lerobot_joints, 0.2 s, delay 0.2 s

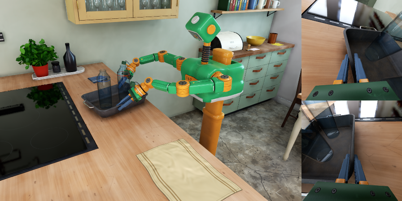R joints 81 94 -93 78 -41 41 -47, 436 -420 47, 76 27 -59, 18 -96 -20, 12. L joints 82 -21 -89 45 -146 58 93, 542 -147 48, 77 -22 -60, 2 -93 36, 16. Torso joints 787. Camera 939 889 669, -45 -76 -47, -87 50 1
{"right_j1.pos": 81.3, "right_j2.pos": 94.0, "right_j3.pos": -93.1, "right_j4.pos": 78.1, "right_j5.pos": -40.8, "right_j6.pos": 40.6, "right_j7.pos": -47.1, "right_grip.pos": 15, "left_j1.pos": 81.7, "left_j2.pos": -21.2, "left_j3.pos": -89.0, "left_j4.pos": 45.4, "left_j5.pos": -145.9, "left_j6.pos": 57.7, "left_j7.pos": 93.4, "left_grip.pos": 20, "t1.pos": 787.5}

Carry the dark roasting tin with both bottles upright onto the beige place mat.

{"right_j1.pos": 82.1, "right_j2.pos": 95.4, "right_j3.pos": -90.8, "right_j4.pos": 79.8, "right_j5.pos": -44.2, "right_j6.pos": 42.4, "right_j7.pos": -43.7, "right_grip.pos": 2, "left_j1.pos": 83.1, "left_j2.pos": -18.7, "left_j3.pos": -88.2, "left_j4.pos": 49.9, "left_j5.pos": -145.5, "left_j6.pos": 58.8, "left_j7.pos": 93.5, "left_grip.pos": 0, "t1.pos": 787.4}
